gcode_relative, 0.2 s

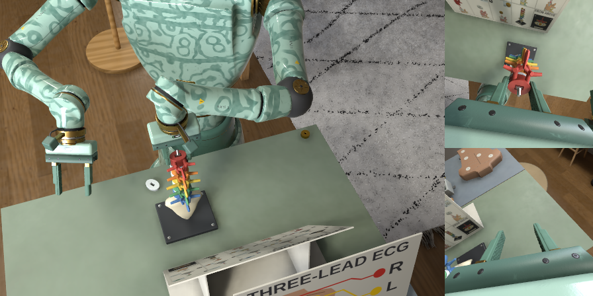R 594 -172 223, 64 10 -76, 15 -99 0, 61. L 489 67 279, 1 2 -100, 47 -88 -1, 41. Base. Camera 1144 300 1218, -59 -11 -80, -19 98 0

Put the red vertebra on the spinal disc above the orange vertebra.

T2 G91 G1 X0.2 Y0.0 Z-5.0 A0.0 B0.0 C0.0 S31.1
